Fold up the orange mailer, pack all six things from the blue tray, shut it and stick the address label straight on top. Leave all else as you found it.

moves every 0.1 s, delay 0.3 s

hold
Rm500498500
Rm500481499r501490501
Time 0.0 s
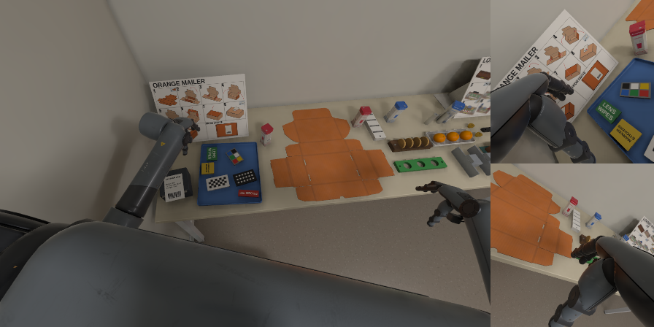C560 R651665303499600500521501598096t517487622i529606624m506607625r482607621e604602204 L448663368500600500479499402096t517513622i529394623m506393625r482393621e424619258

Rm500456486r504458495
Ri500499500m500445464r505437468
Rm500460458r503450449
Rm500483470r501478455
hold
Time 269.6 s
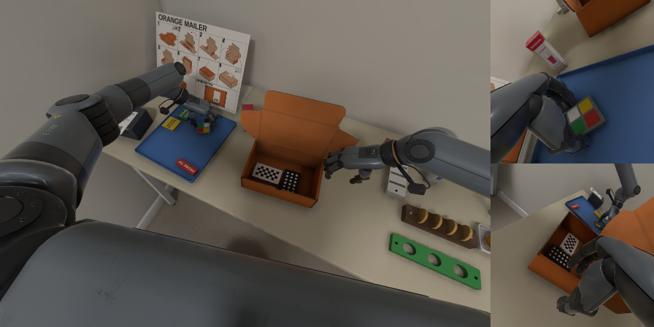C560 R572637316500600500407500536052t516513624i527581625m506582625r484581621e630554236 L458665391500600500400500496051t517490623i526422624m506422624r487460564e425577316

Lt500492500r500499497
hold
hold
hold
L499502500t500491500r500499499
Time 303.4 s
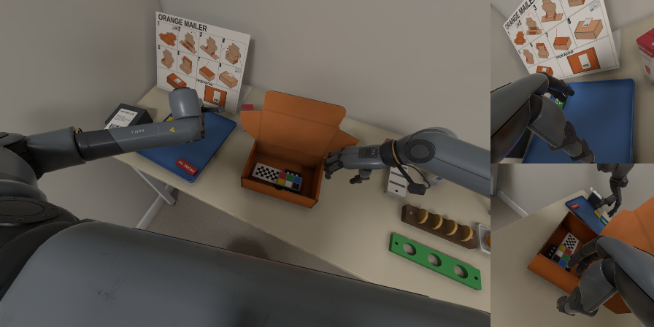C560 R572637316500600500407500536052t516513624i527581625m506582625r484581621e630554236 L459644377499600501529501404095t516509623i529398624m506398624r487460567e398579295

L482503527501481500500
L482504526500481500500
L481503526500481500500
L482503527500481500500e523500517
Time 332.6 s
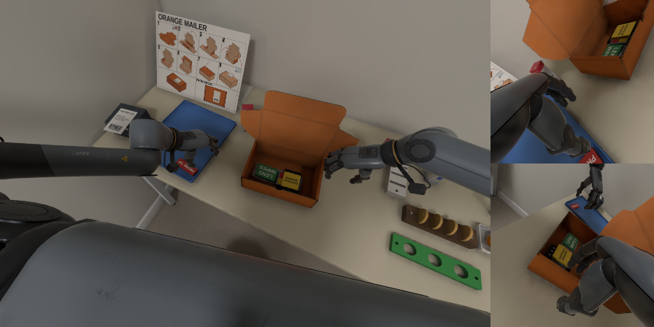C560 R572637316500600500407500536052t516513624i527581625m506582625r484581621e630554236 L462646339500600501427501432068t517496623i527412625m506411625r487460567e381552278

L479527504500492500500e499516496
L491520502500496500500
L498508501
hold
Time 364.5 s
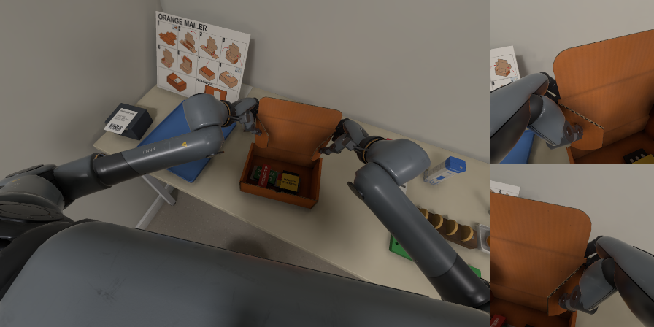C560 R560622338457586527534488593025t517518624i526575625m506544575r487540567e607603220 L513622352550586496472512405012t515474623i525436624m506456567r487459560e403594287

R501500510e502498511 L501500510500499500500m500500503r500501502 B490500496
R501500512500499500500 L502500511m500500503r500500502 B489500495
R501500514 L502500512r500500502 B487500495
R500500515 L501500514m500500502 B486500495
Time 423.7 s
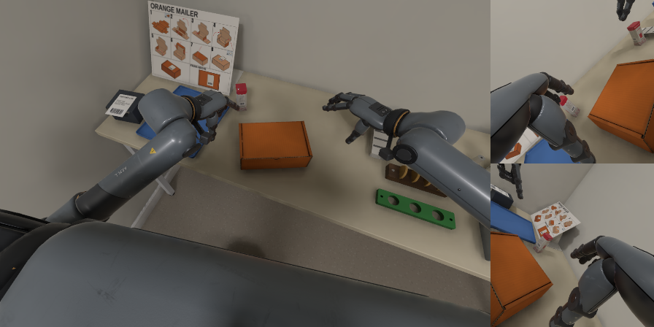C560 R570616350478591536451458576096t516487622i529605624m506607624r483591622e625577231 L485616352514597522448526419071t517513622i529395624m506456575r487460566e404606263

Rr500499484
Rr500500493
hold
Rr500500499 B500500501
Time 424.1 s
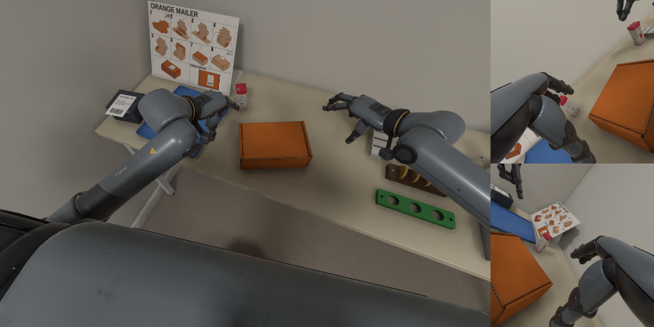C560 R570616350478591536451458576096t516487622i529605624m506607624r487540571e625577231 L485616352514597522448526419071t517513622i529395624m506456575r487460566e404606263

B501500505
B502500512
L500500500 B502500520
B503500527
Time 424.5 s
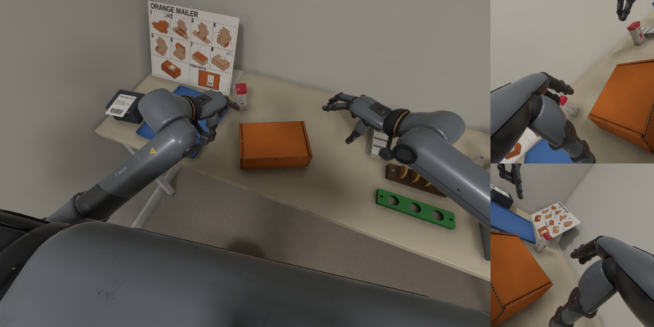C560 R570616350478591536451458576096t516487622i529605624m506607624r487540567e625577232 L485616352514597522448526419071t517513622i529395624m506456575r487460566e404606263

L499500500 B504500534
R499500500 B506500540
R499500501 L499500500 B506500546
B507500551
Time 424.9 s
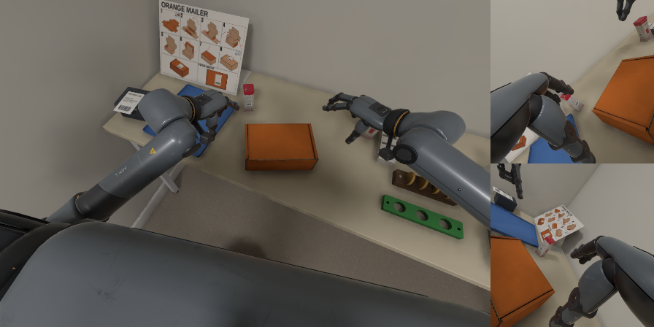C560 R570616350478591536451458576096t516487622i529605624m506607624r487540567e625577233 L485616352514597522448526419071t517513622i529395624m506456575r487460566e403606262

L499500500 B508500557
B509501563
R499500500 L499500500 B509501568
B509501571
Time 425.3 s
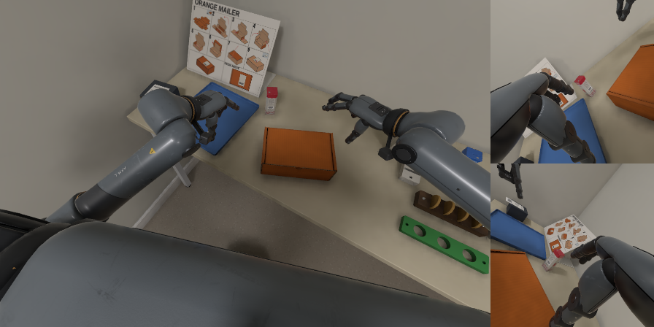C560 R570616350478591536451458576096t516487622i529605624m506607624r487540567e625578235 L485616351514597522448526419071t517513622i529395624m506456575r487460566e403606262

B510501574
R499499500 B510501578
B511501581
L499500500 B511501584
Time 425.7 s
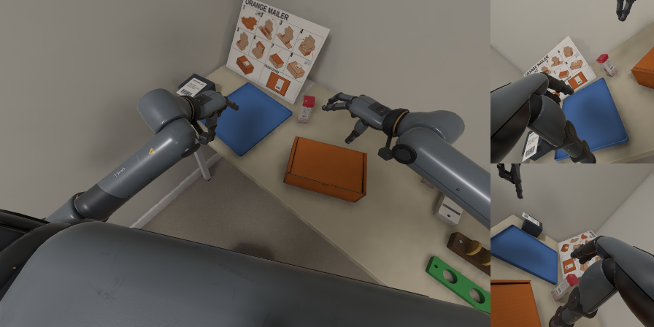C560 R570616350478591536451458576096t516487622i529605624m506607624r487540567e625578236 L485616351514597522448526419071t517513622i529395624m506456575r487460566e403606261

R499500500 B511501585
B512501587
B512501586
B511501586
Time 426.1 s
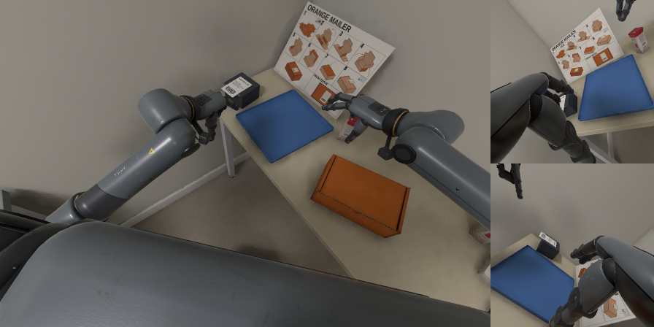C560 R570616350478591536451458576096t516487622i529605624m506607624r487540567e624578236 L484616351514597522448526419071t517513622i529395624m506456575r487460566e402606260

B511501585
B511501584
B511501582
B511501579
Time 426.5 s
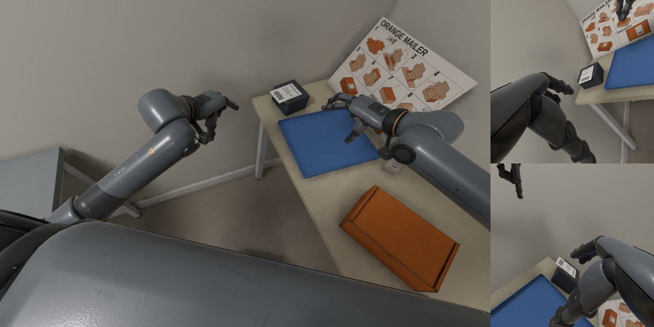C560 R570616350478591536451458576096t516487622i529605624m506607624r487540567e624578236 L484616351514597522448526419071t517513622i529395624m506456575r487460566e402606260

B510501575
B509501571
B509501568
B509501564
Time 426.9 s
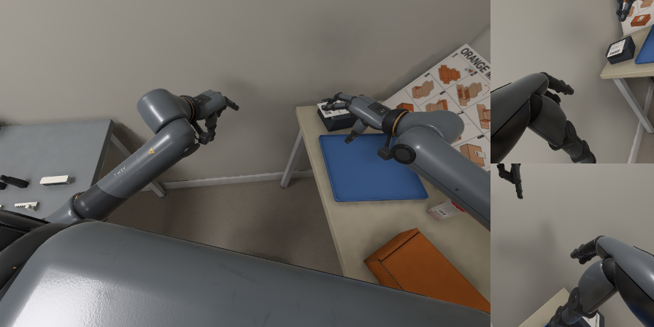C560 R570616350478591536451458576096t516487622i529605624m506607624r487540567e625578235 L484616351514597522448526419071t517513622i529395624m506456575r487460566e403606261

B508501558
R501500500 L501500500 B507501553
B506501546
B505501540
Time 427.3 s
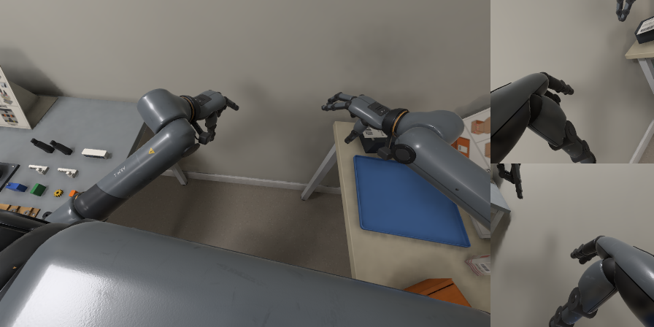C560 R570616350478591536451458576096t516487622i529605624m506607624r487540567e625578235 L484616351514597522448526419071t517513622i529395624m506456575r487460566e403606261

B505501534
R501500499 B504501528
L501500500 B503501521
L501500500 B501501513
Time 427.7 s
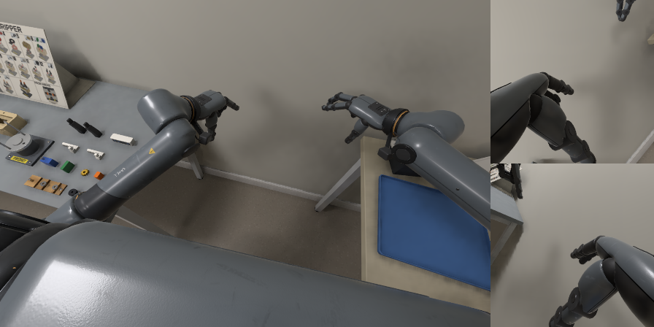C560 R570616350478591536451458576096t516487622i529605624m506607624r487540567e625578233 L485616351514597522448526419071t517513622i529395624m506456575r487460566e403606262

R501499498 B500501506
R501499498 L501499499
hold
hold
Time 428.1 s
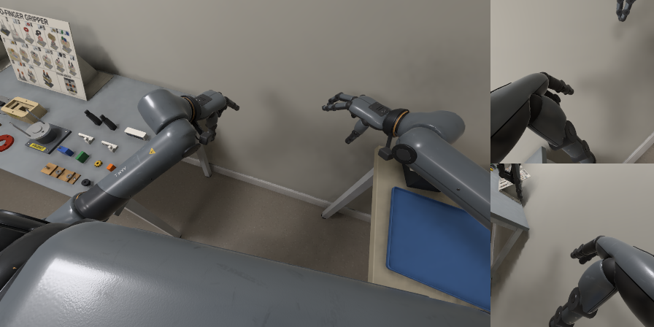C560 R570617350478591536451458576096t516487622i529605624m506607624r487540567e625577231 L485617351514597522448526419071t517513622i529395624m506456575r487460566e404606263

hold
B500500500
hold
hold
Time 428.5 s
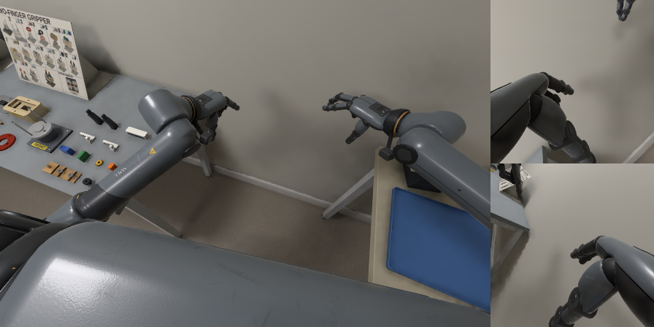C560 R570616350478591536451458576096t516487622i529605624m506607624r487540567e625577231 L485616351514597522448526419071t517513622i529395624m506456575r487460566e404606263

hold
hold
hold
hold
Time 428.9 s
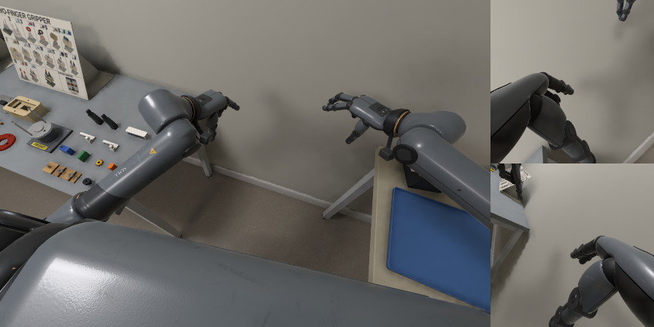C560 R570616350478591536451458576096t516487622i529605624m506607624r487540567e625577231 L485616351514597522448526419071t517513622i529395624m506456575r487460566e404606263

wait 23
R506502498502507499500t500510502i500497501m500496500
R512504497503514498500t500515502i499491501m500491500
R514506496504518497500t500517501i499489500m500488500
R515505497505519497500t500512500i499490499m500488500
R515505497505519497500t500511500i499491499m500488500
R515505497504518497500t500513500i499488500m500488500
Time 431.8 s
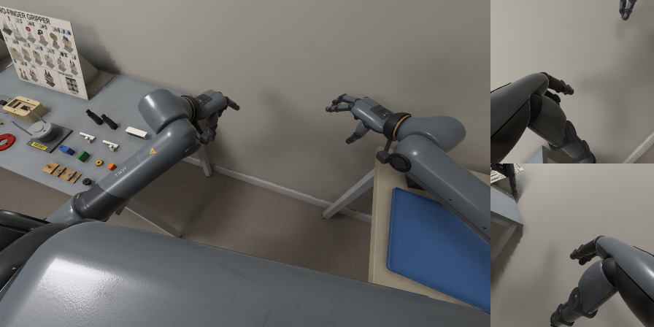C560 R574617349484590541460457581083t516499624i528597626m506600624r487540567e620588225 L485616351514597522448526419071t517513622i529395624m506456575r487460566e404606263

R515506497504518497500i499487500m500488500
R515506497505519497500t500509500i499487500m500488500
R516506497505519496500t500502500i499490500m500488500
R515506497504518496500t500502500i500495500m500495500
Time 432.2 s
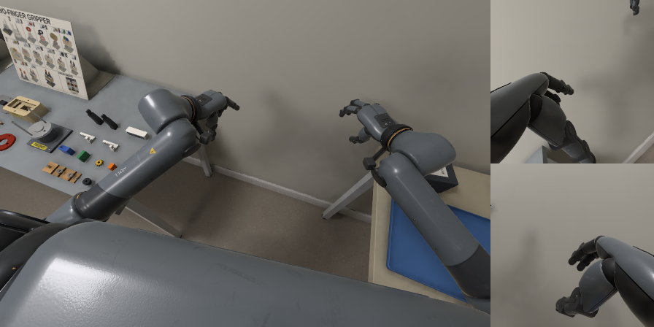C560 R581619348500588548481453586053t517515624i527583625m506585624r487540567e606604218 L485616351514597522448526419071t517513622i529395624m506456575r487460566e404606263

R515506498504518497500t500502500i500497500m500496500
R515506498504519497500t500503500m500498500
R514506498504519497500
R514506498505518497500t501509498i500495499m500495499r500500498
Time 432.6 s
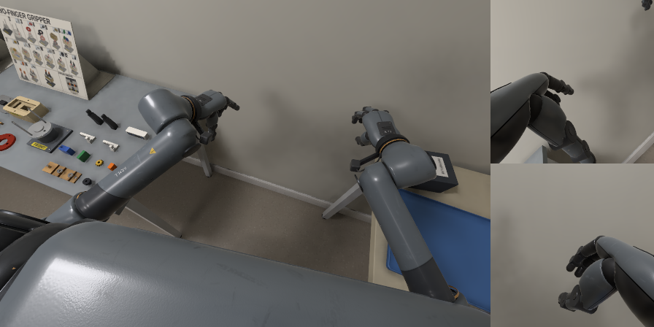C560 R588621347517584552502447585036t517519624i526572624m506573624r487540567e587616216 L485616352514597522448526419071t517513622i529395624m506456575r487460566e404606264

R514506498505518496500t500502500i500499500m500499500r500500499e467508505
R514506498504518497500t500499500i500501500m500501500r500500501e481504506
R515506499504518497500r500500501e489503508
R515506499504518497500e495502510
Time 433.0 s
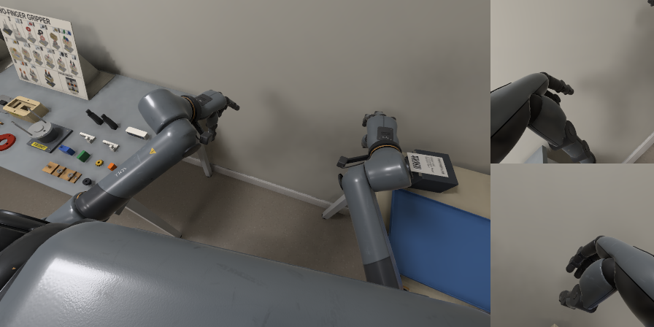C560 R595624346534580550522441578027t517526623i525569624m506569624r487540566e570622217 L485616351514597522448526419071t517513622i529395624m506456575r487460566e404606264

R515505499504518497500e501501511
R515505499504518497500e505500513
R515505499504518497500e508500515
R515505499504518497500e510499517
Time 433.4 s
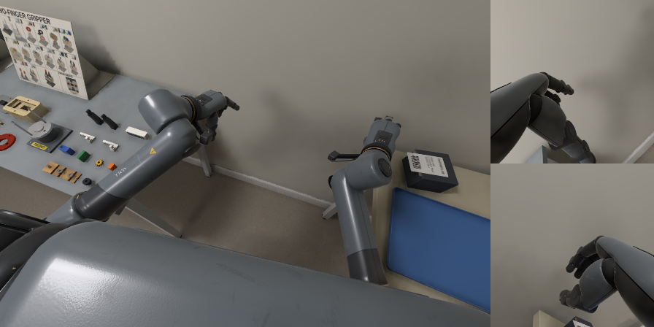C560 R601626345550575543539436566031t517523623i526571624m506571624r487540567e567622221 L485616351514597522448526419071t517513622i529395624m506456575r487460566e404606263

R515505499504518497500e511498519
R515505499504517497500e509498521
R516505499504517497500e503498523
R516505500504518497500e503497525
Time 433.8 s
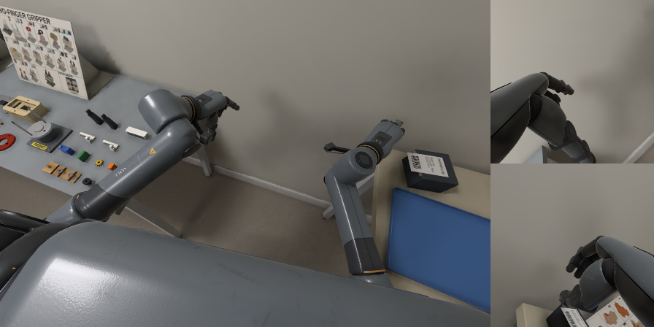C560 R608628344563570533552430550031t517523623i526571624m506571624r487540567e571622228 L485616351514597522448526419071t517513622i529395624m506456575r487460566e404606263

R515505500504518498500e505495527
R515505500504518498500e502495527
R516506499504518497500e502494528
R516505499504518497500e504492529
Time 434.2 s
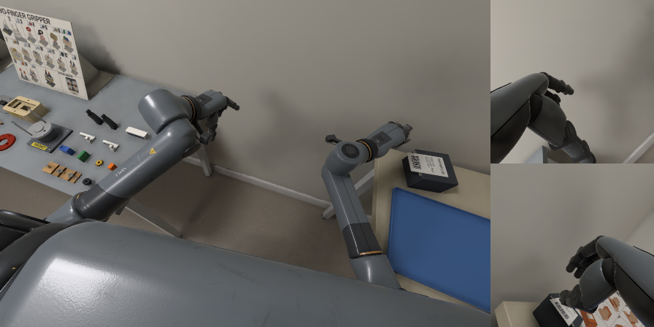C560 R616630344573565519559425530031t517523623i526571624m506571624r487540567e574621239 L485616352514597522448526419071t517513622i529395624m506456575r487460566e404606264

R516504500504518498500e501491530
R516505500504518498500
R516505499503518498500
R515504500503516498500
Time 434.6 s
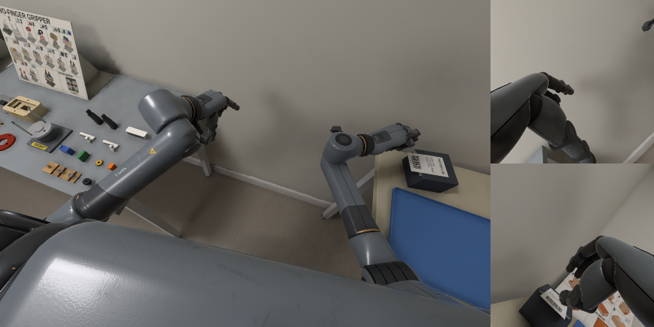C560 R623632343579561503561421509031t517523623i526571624m506571624r487540567e574617251 L485616351514597522448526419071t517513622i529395624m506456575r487460566e404607263

R509503500502510498500
R503501499501504499500
hold
hold
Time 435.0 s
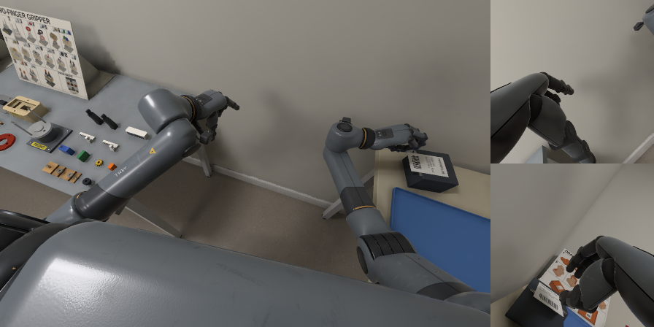C560 R629634342580559486558419491031t517523623i526571624m506571624r487540567e573613263 L485616351514597522448526419071t517513622i529395624m506456575r487460566e404606263

hold
hold
R500500501
hold
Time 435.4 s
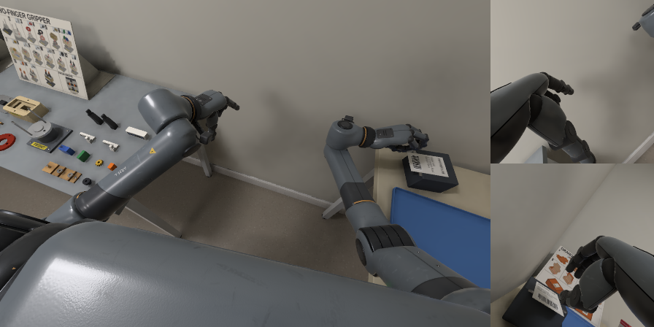C560 R629634342580559485558419489031t517523623i526571624m506571624r487540567e573612263 L485616352514597522448526419071t517513622i529395624m506456575r487460566e404606264

hold
hold
R503511498
R507522496
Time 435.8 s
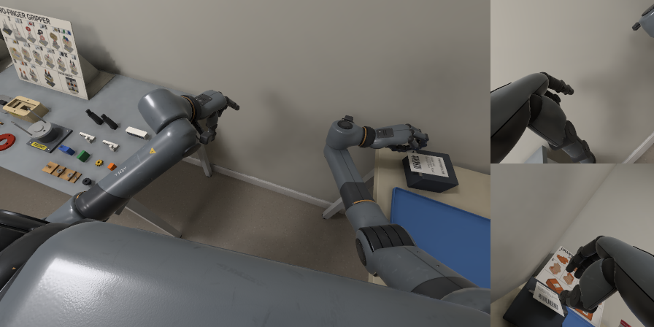C560 R629634342580559485558419489031t517523623i526571624m506571624r487540567e573612263 L485616351514597522448526419071t517513622i529395624m506456575r487460566e404606264

R510526494500501500500
R510525495
R511521495
R512516495
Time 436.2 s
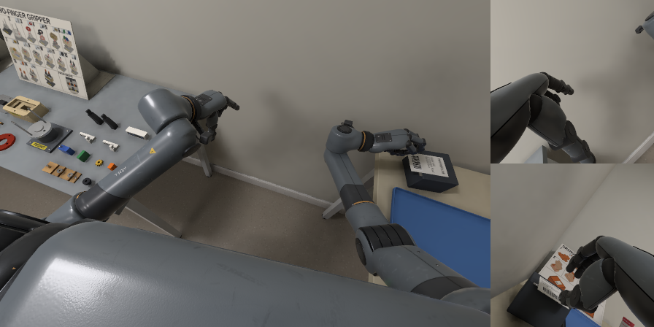C560 R632641341580558485557419489031t517523623i526571624m506571624r487540567e572612264 L485616351514597522448526419071t517513622i529395624m506456575r487460566e404606264

R515511495
R516506496
R518503496
R517502496500501501500
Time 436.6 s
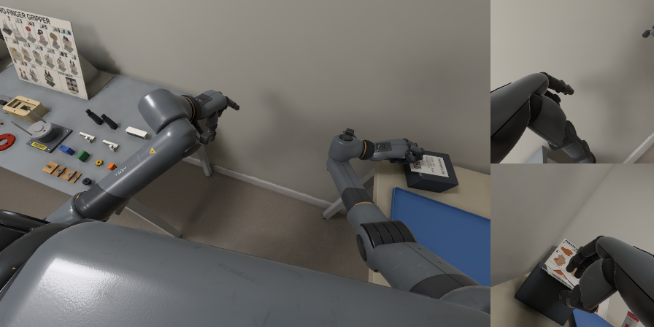C560 R637649338580558485557419489031t517523623i526571624m506571624r487540567e574611265 L485616351514597522448526419071t517513622i529395624m506456575r487460566e404606264

R510501498
R503500500500500500500
hold
hold
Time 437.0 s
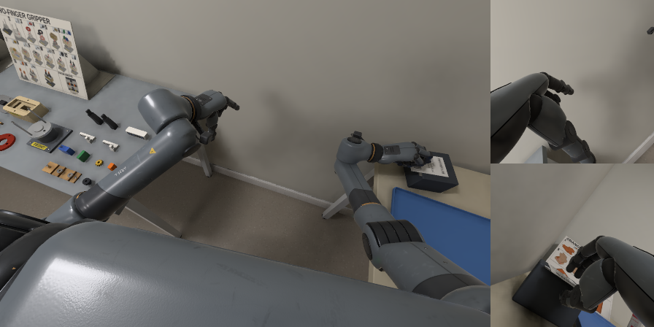C560 R643650337579559484558419488031t517523623i526571624m506571624r487540567e576610266 L485616351514597522448526419071t517513622i529395624m506456575r487460566e404606264

Rt500505500i500496500m500496500
hold
Ri500496500m500496500
Rt500504500i500496500m500496500
Ri500496500m500496500
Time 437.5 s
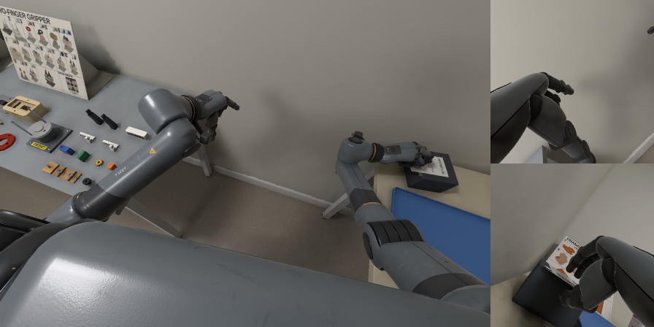C560 R643650337579559484558419489027t517525623i526569624m506569624r487540567e576610266 L485616351514597522448526419071t517513622i529395624m506456575r487460566e404606264

Rt500503500i500496500m500496500
Rt500503500i500496500m500495500
Rt500504500i500496500m500495500
Rt500504500i500496500m500495500
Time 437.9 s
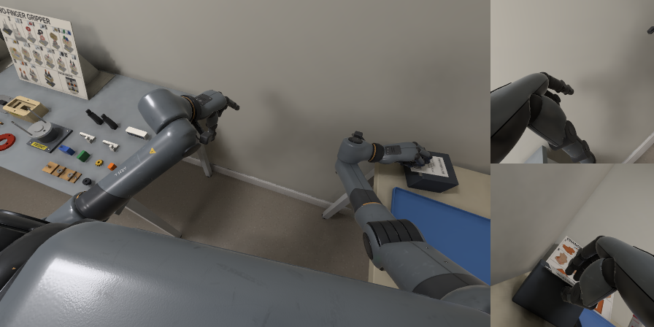C560 R643650337579559484558419489018t517530623i525564624m506564624r487540567e576610266 L485616351514597522448526419071t517513622i529395624m506456575r487460566e404606264

Rt500504500i500496500m500495500
Rt500504500i500496500m500495500
Rt500504500i500496500m500495500
Rt500504500i500496500m500500499
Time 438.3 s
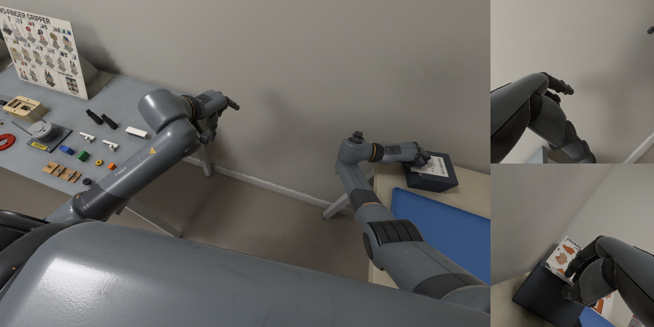C560 R643650337579559484558419489008t517534623i525559624m506558624r487540567e576610266 L485616351514597522448526419071t517513622i529395624m506456575r487460566e404606264

Rt500505500i500498500m500500499
Rt500504499i500498499m500496498
Rt501508497i500495498m500493498r500500497
Rt502512495i499492497m500491497
